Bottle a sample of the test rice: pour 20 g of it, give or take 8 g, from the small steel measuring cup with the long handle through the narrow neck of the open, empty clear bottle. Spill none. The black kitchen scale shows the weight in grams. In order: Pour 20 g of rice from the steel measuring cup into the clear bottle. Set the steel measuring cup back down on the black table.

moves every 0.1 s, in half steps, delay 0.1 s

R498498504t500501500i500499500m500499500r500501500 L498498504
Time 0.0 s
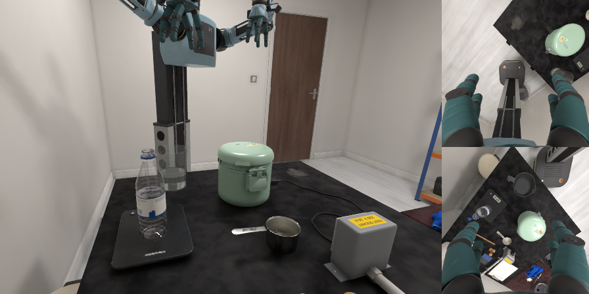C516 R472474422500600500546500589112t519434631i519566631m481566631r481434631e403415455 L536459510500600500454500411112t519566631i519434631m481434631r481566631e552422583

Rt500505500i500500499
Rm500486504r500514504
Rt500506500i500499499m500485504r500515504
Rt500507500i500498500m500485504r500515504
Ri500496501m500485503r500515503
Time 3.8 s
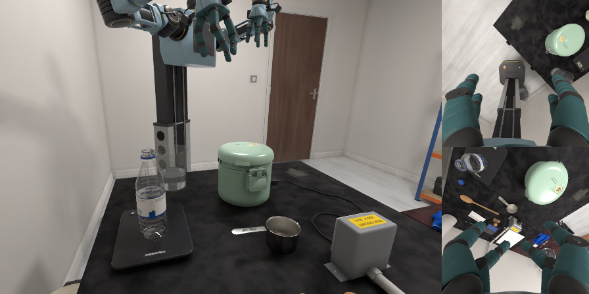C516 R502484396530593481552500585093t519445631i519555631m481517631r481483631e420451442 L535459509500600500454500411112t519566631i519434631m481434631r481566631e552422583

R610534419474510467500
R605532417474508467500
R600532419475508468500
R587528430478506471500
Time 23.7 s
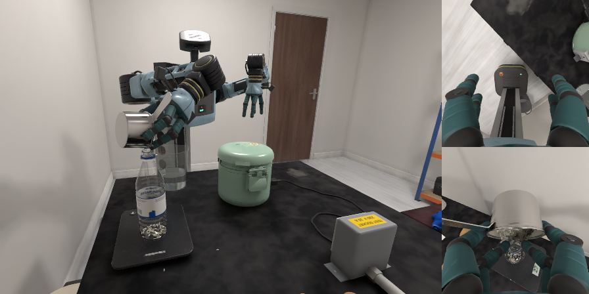C516 R460530369440560446432498573070t519457631i519544633m481517631r481483631e429508440 L535534510500600500454500411112t519566631i519434631m481434631r481566631e552497583

R498498504502500499500
R501498504492500509500
R501498504495500504500
R498496501505500493500
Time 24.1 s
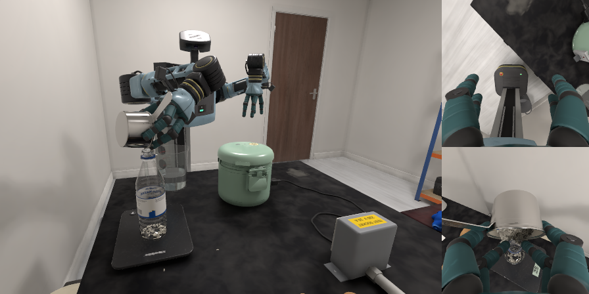C516 R459530369440560447432498573070t519457631i519544633m481517631r481483631e429508440 L535534510500600500454500411112t519566631i519434631m481434631r481566631e552497583

R496496501511500488500
hold
R497496503
hold
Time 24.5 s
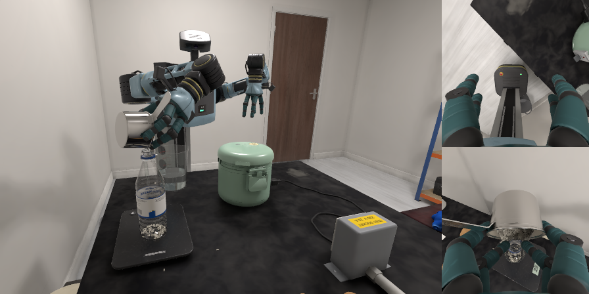C516 R459530369442563448432498573070t519457631i519544633m481517631r481483631e428508440 L535534510500600500454500411112t519566631i519434631m481434631r481566631e552497583

hold
hold
hold
hold
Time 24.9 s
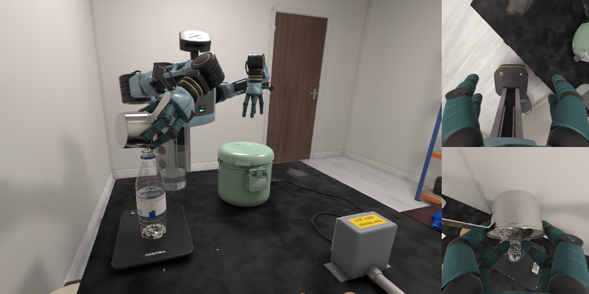C516 R459530369443564449432497573070t519457631i519544633m481517631r481483631e429507440 L535534510500600500454500411112t519566631i519434631m481434631r481566631e552497583

hold
hold
R502498506489500509500
R504500507482500518500
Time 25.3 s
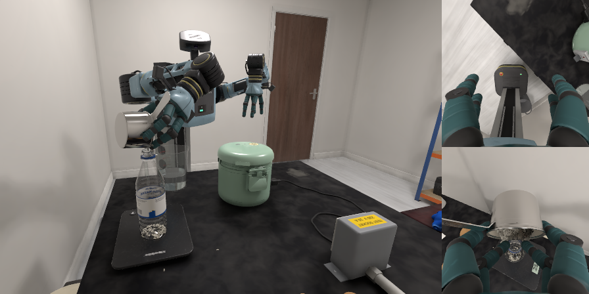C516 R459530369443564449432497573070t519457631i519544633m481517631r481483631e429507440 L535534510500600500454500411112t519566631i519434631m481434631r481566631e552497583

R502498506491500511500
R500496503503500497500
R500496503500500500500
R501498504491500508500
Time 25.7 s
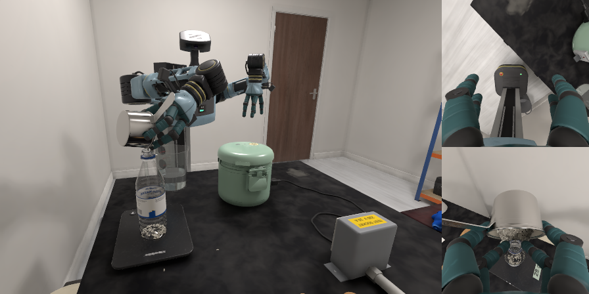C516 R460530369439558446432497573070t519457631i519544633m481517631r481483631e429508440 L536534510500600500454500411112t519566631i519434631m481434631r481566631e552497583

R501498504495500504500
R498496501503500495500
R500498503502500499500
R500498506491500508500
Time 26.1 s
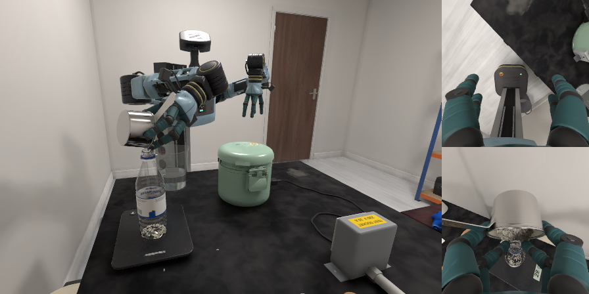C516 R460530369439558446432498573070t519457631i519544633m481517631r481483631e429508440 L536534510500600500454500411112t519566631i519434631m481434631r481566631e552497583

R500498506495500504500
R498496504505500496500
R500496503502500499500
R501498504492500509500
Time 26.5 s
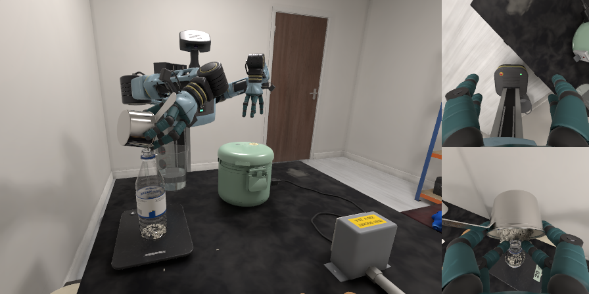C516 R460530369439557445432498573070t519457631i519544633m481517631r481483631e429508440 L536534510500600500454500411112t519566631i519434631m481434631r481566631e552497583

R501498504495500504500
R498498501503500495500
R498496504500500497500
R500498506491500508500
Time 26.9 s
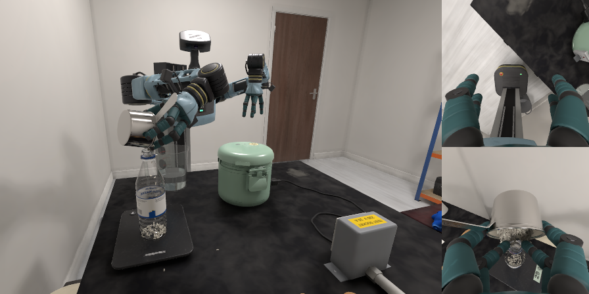C516 R460530369438556445432498574070t519457631i519544633m481517631r481483631e429508440 L536534510500600500454500411112t519566631i519434631m481434631r481566631e552497583

R500498506495500504500
R498496501505500496500
R500498503502500499500
R500498506492500509500
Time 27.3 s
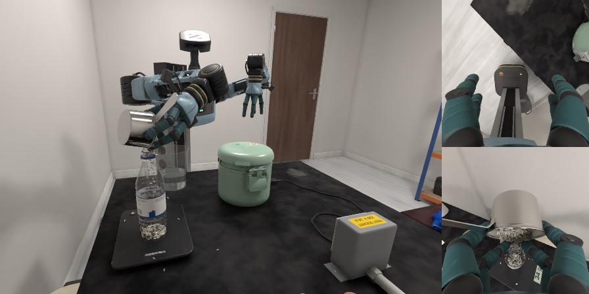C516 R460530369437554444432498574070t519457631i519544633m481517631r481483631e429509440 L535534510500600500454500411112t519566631i519434631m481434631r481566631e552497583

R500498506495500504500
R498496501505500496500
R500496503502500499500
R501498504491500508500
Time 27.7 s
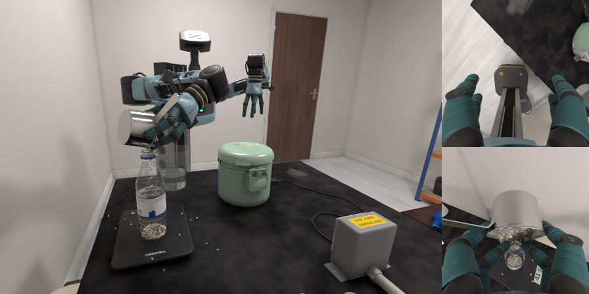C516 R460530369437554444432497574070t519457631i519544633m481517631r481483631e429509440 L535534510500600500454500411112t519566631i519434631m481434631r481566631e552497583

R500498506495500504500
R497498503503500495500
R498498504502500499500
R501498504491500508500
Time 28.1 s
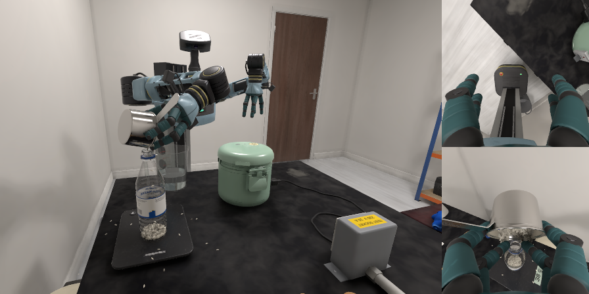C516 R460530369437553444432498574070t519457631i519544633m481517631r481483631e429509440 L536534510500600500454500411112t519566631i519434631m481434631r481566631e552497583

R501498504495500504500
R498496501505500496500
R500496503502500499500
R500498506491500508500
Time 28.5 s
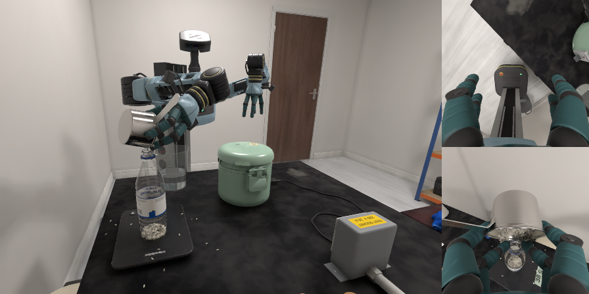C516 R460530369436552443432497574070t519457631i519544633m481517631r481483631e429509440 L536534510500600500454500411112t519566631i519434631m481434631r481566631e552497583

R500498506495500504500
R497496503505500493500
R496496501511500488500
hold
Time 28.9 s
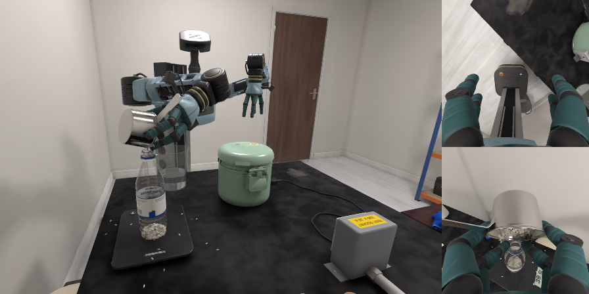C516 R460530369436552443432498574070t519457631i519544633m481517631r481483631e429509440 L536534510500600500454500411112t519566631i519434631m481434631r481566631e552497583

hold
R500496503
hold
R500496503
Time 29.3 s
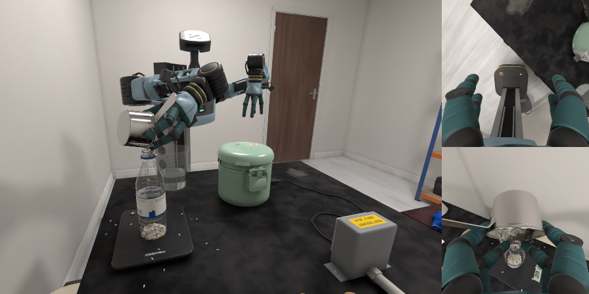C516 R460530369438555444432498574070t519457631i519544633m481517631r481483631e429509440 L535534510500600500454500411112t519566631i519434631m481434631r481566631e552497583

hold
hold
hold
hold
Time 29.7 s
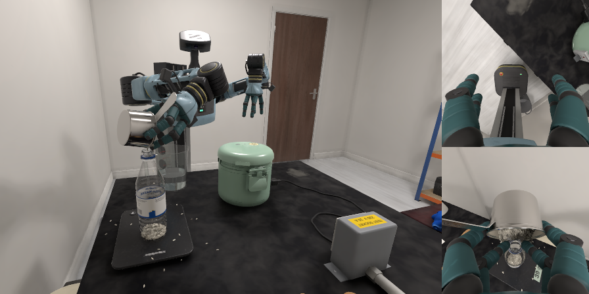C516 R460530369438555444432498574070t519457631i519544633m481517631r481483631e429509440 L535534510500600500454500411112t519566631i519434631m481434631r481566631e552497583

hold
hold
hold
hold
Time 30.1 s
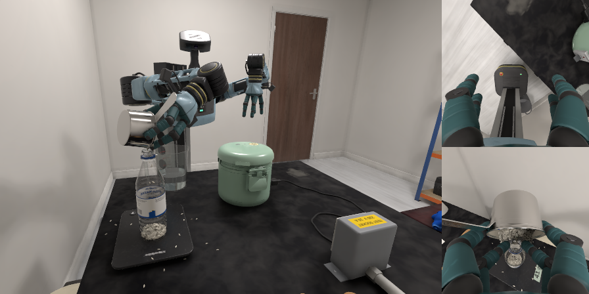C516 R460530369438555444432498574070t519457631i519544633m481517631r481483631e429509440 L535534510500600500454500411112t519566631i519434631m481434631r481566631e552497583

hold
hold
hold
hold
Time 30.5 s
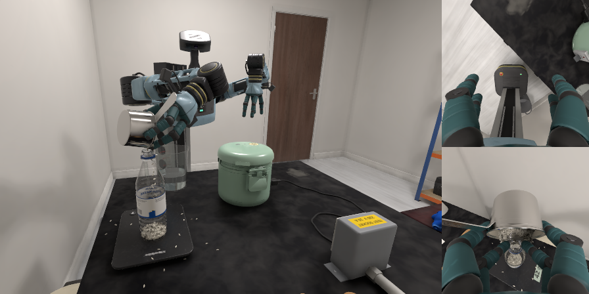C516 R460530369438555444432498574070t519457631i519544633m481517631r481483631e429509440 L535534510500600500454500411112t519566631i519434631m481434631r481566631e552497583

hold
hold
hold
hold
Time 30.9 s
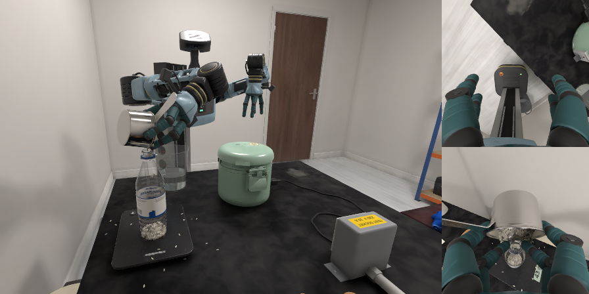C516 R460530369438555444432498574070t519457631i519544633m481517631r481483631e429509440 L535534510500600500454500411112t519566631i519434631m481434631r481566631e552497583

hold
hold
hold
hold
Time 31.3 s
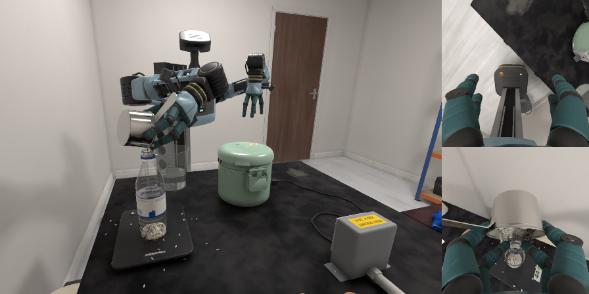C516 R460530369438555444432498574070t519457631i519544633m481517631r481483631e429509440 L535534510500600500454500411112t519566631i519434631m481434631r481566631e552497583

hold
hold
hold
hold
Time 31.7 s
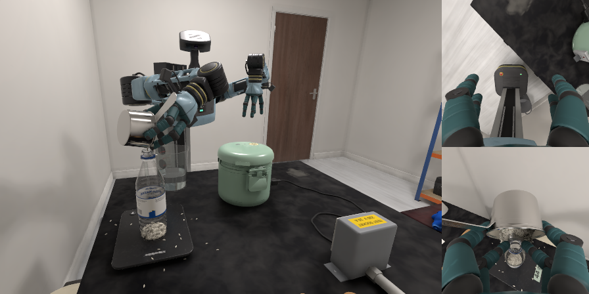C516 R460530369438555444432498574070t519457631i519544633m481517631r481483631e429509440 L535534510500600500454500411112t519566631i519434631m481434631r481566631e552497583

hold
hold
R497496503503500497500
R496496501506500495500
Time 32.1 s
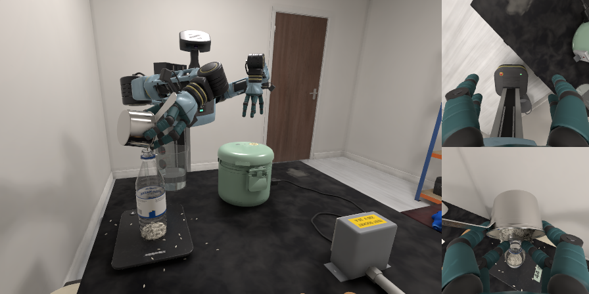C516 R460530369438555444432498574070t519457631i519544633m481517631r481483631e429509440 L535534510500600500454500411112t519566631i519434631m481434631r481566631e552497583

R494494500511500488500
R495494497516500481500e501486502
R493492495523500475500
R490490495528500468500
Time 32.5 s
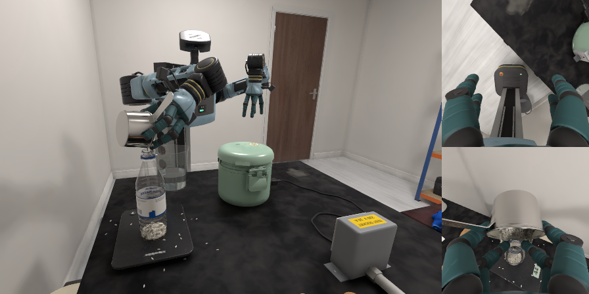C516 R459530369442563448432497573070t519457631i519544633m481517631r481483631e429507440 L535534510500600500454500411112t519566631i519434631m481434631r481566631e552497583

R490486495531500465500
R489484494533500461500
R489478494533500461500
R489474496533500461500
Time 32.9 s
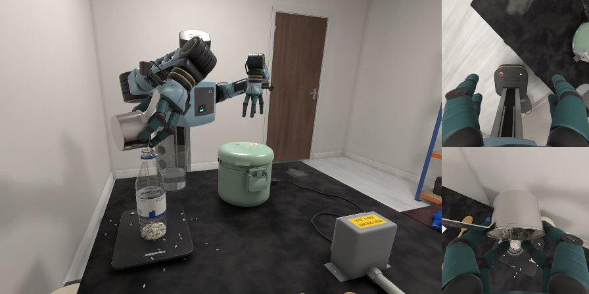C516 R458529368453578459432497573070t519457631i519544633m481517631r481483631e429506440 L535534510500600500454500411112t519566631i519434631m481434631r481566631e552497583

R498468507531502460500
R511466522529506460500
R530468540529514460500
R545472556527520461500
